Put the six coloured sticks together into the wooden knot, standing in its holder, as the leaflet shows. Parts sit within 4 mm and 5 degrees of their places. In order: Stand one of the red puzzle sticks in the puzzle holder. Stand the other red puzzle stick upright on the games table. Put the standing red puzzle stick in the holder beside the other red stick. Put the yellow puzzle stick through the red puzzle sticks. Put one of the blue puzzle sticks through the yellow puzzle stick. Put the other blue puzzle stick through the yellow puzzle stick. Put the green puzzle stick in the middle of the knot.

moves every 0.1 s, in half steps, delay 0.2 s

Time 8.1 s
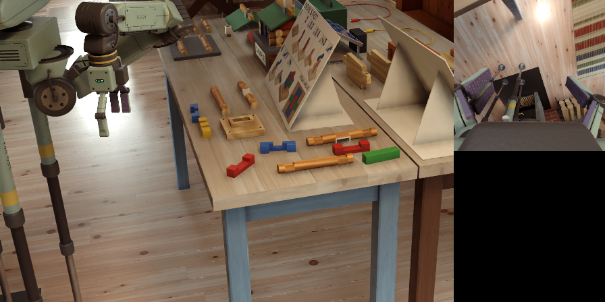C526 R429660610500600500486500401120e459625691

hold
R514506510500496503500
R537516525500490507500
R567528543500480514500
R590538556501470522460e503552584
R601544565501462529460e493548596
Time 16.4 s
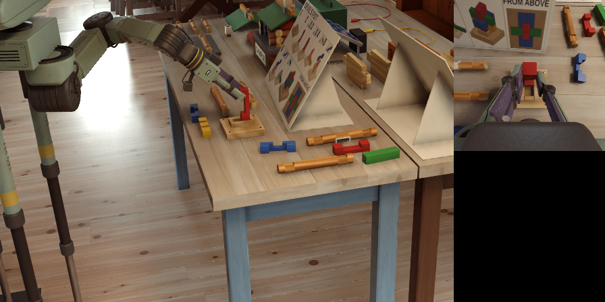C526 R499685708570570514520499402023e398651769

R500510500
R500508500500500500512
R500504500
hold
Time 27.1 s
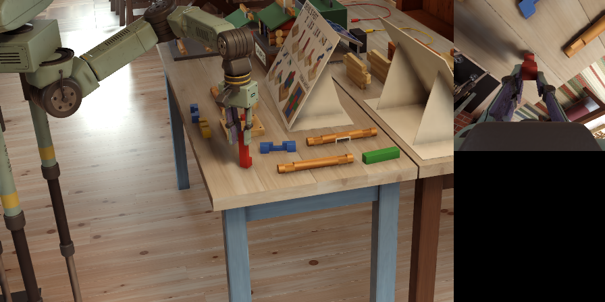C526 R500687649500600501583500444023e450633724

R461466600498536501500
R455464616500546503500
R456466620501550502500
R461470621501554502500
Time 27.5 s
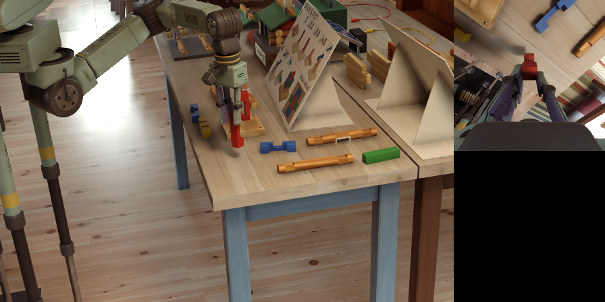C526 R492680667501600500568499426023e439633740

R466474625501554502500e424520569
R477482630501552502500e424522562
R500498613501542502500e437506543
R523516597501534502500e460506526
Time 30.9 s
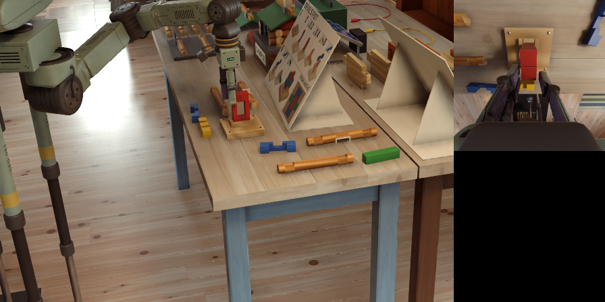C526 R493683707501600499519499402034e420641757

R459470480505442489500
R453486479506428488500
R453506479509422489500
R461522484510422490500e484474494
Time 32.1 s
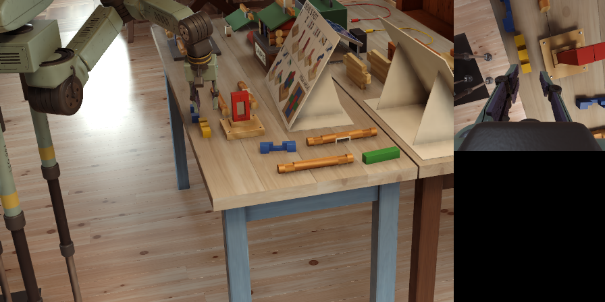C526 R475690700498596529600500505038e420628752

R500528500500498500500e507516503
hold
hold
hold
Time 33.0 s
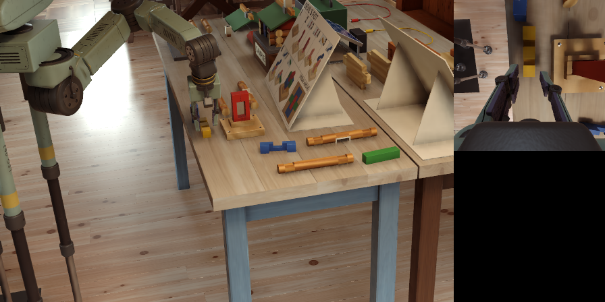C526 R475703699495595530599500516038e424635753

R498514501499500498478
R498508501
hold
R501502502
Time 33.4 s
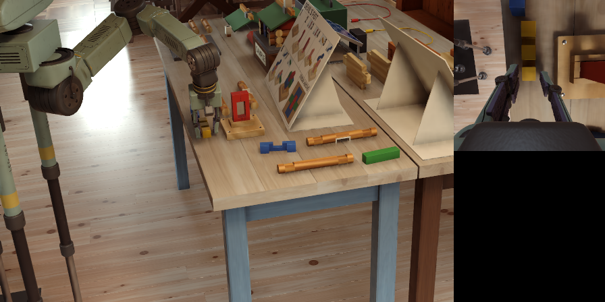C526 R475707700495595531599500515034e425637753

hold
hold
R500500500501500502492
hold
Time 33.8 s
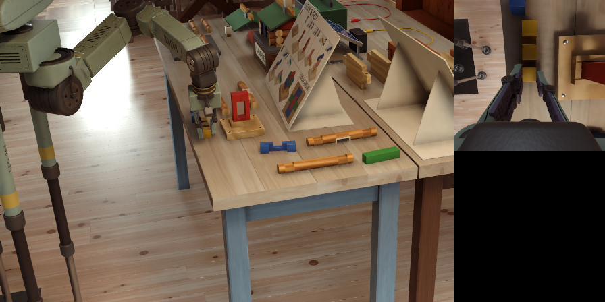C526 R475707700495595531599500516023e425637753

R500500500500500500500
R500496500
R500474500
R500444500
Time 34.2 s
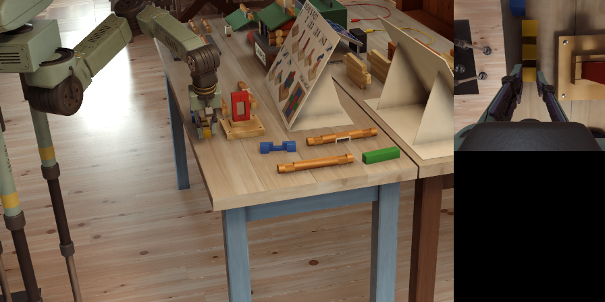C526 R475707700495595531599500516023e425637753

R500412500
R500396500
R500396500
R500412500
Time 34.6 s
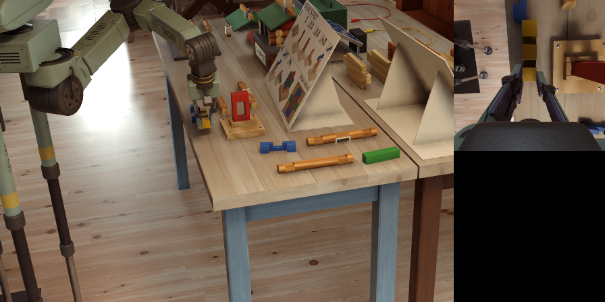C526 R475694700496595531599500515023e421630752

R500450500
hold
R500500500
hold
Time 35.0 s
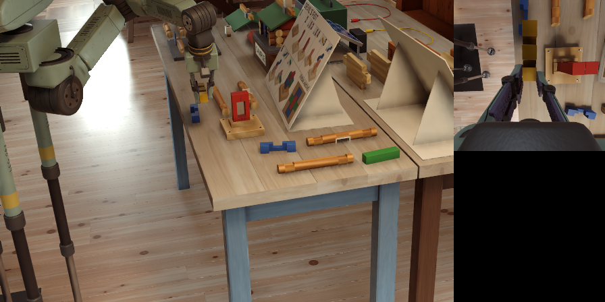C526 R475679700495595531599500515023e419625750

hold
B501498501
B503495502
B505490504
R502500499 B507486506
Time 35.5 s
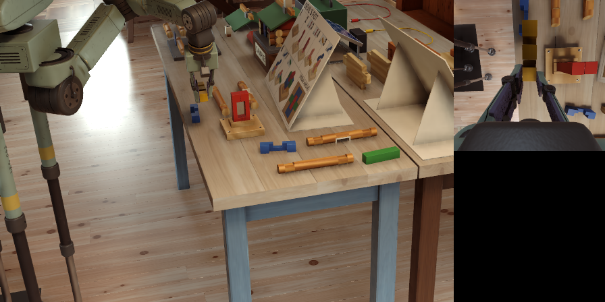C526 R475679700495595531599500516023e420625750

B508482508
B510479510
R500500500 B512475512
B515471513
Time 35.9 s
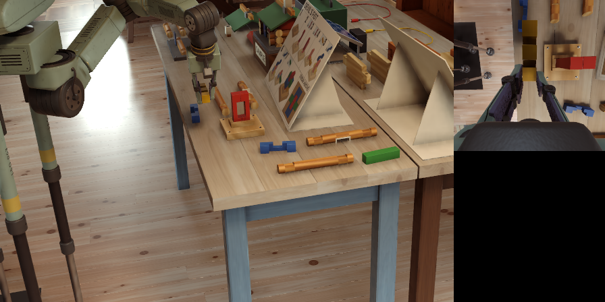C526 R477679696494595531598500518023e421625744

B516468514
B518465516
B519463517
B520461518
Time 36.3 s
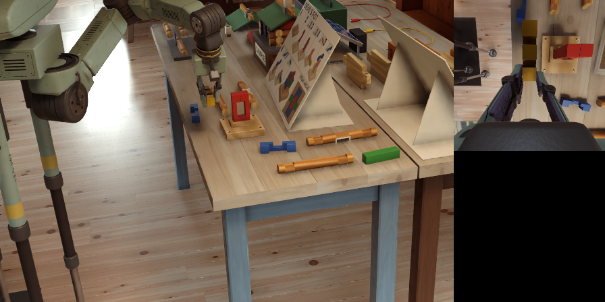C526 R481679689493595530598500521023e423625735

B521459519
B522457520
B523455521
B523455520
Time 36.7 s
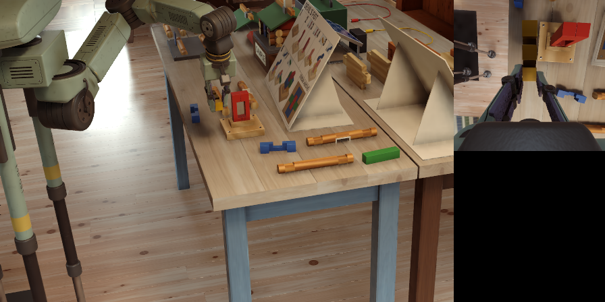C526 R487679680492595530596500526023e427625722

B523454521
B523454521
B523454521
B523454521
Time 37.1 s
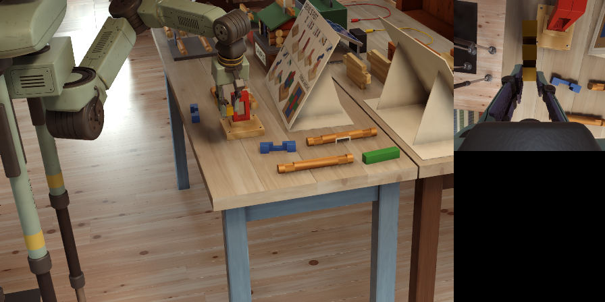C526 R494679670490595530595500532023e432625708

B523456521
B522457520
B521458519
B520459518
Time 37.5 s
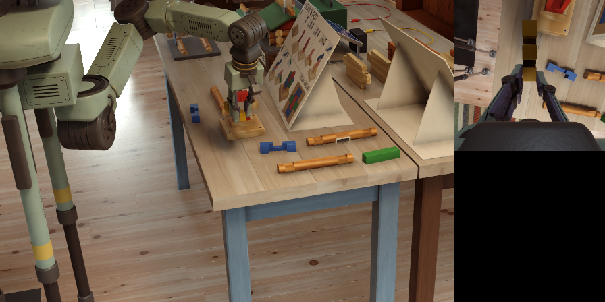C526 R502679661488595529593500538023e438625695

B519462517
B518465516
B517468515
B515470514
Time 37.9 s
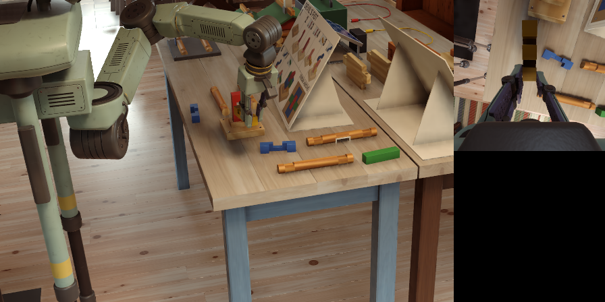C526 R510679653487595528590500543023e443625684

B513473513
B511477511
B510481508
B508485507
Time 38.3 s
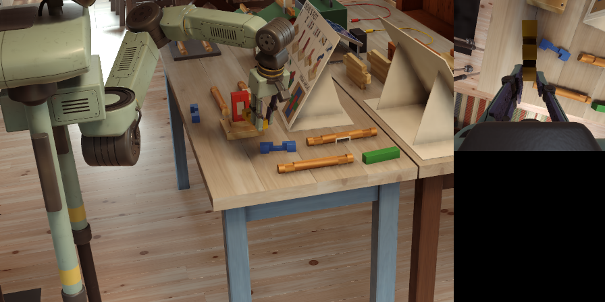C526 R515679647485595528589500546023e447625677

B506488505
B503493503
hold
hold
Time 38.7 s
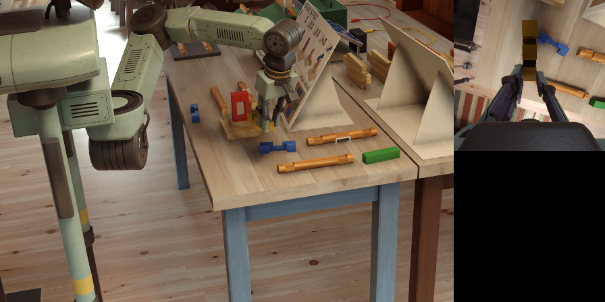C526 R518679645485595527588500548023e449625673

hold
hold
hold
R488506528500506500500
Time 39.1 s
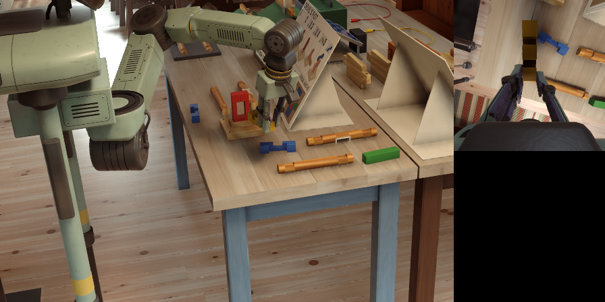C526 R518679645485595527588500548023e449625673

R476512559500512500500
R462524591500522500500
R456536610500530500500
R458546614500532500500
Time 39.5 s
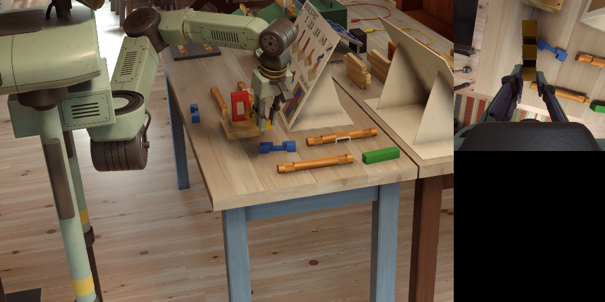C526 R514682655488595528592500540023e440629677

R463554610500530500500
R476548586502520499500
R485536558
R494518529503502500500
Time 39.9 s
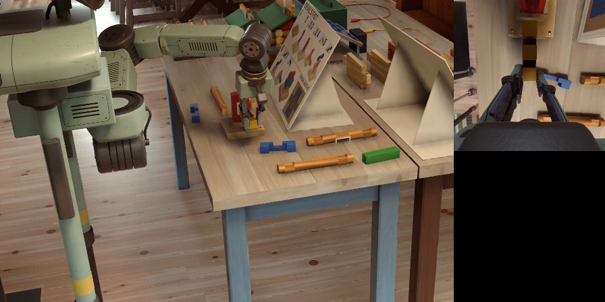C526 R506692677494595530598500521023e423640680

hold
hold
hold
R500500500
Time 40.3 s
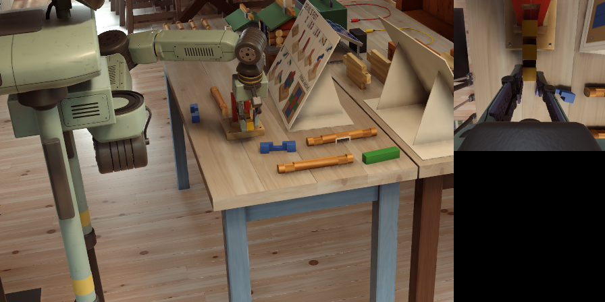C526 R505694680494595531598500521023e421641680

R501500504
R500500510498502501500
R499500513
R498500511
R498500511
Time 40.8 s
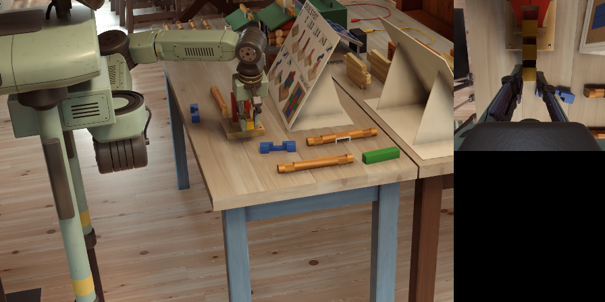C526 R505694682493595530598501520023e421641681

R497500512
R497500512
R498500511
R499500513
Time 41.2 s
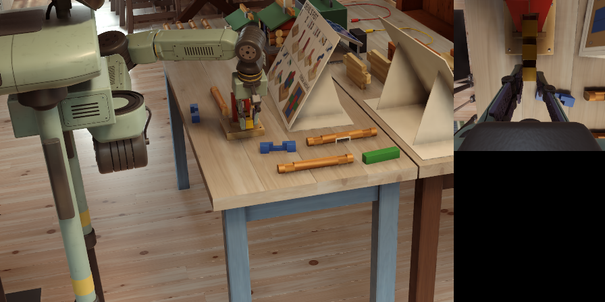C526 R505694684493595530598501520023e420642680

R499500513
R497500512
R497500512
R498500511
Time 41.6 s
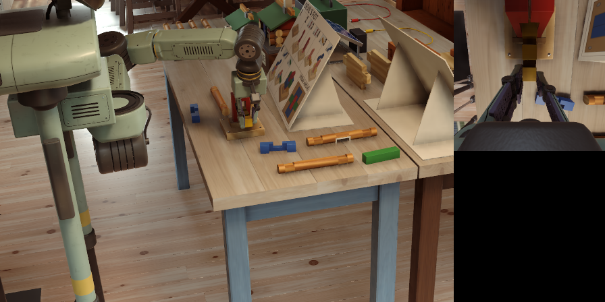C526 R504694687493595530598501520023e419642680

R498500511
R498500511
R498500511
R498500511
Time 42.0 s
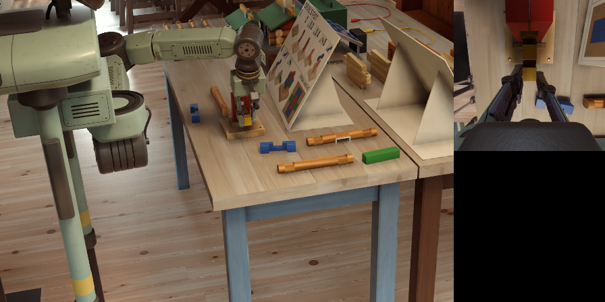C526 R504694689493595530598501520023e418642680

R498500511
R498500511
R498502511
R497502512
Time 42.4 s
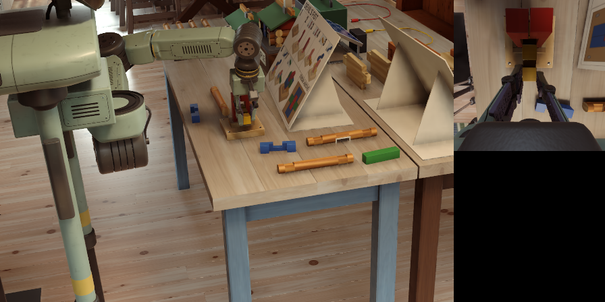C526 R503694691493595530598501520023e417642680

R497500512
R497500512
R498500511
R499500513
